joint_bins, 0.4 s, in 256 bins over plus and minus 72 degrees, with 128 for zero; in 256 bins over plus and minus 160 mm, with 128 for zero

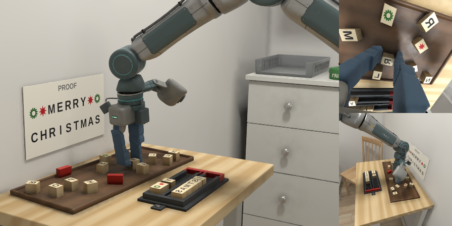R joints -9 49 77 -7 57 -156, 681 73 28, -2 -10 -99, -20 -97 10, 30. Torso joints 120. Camera 57 1133 394, 44 -88 -20, -89 -45 1

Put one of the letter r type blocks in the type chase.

128 128 128 128 128 128 43 128
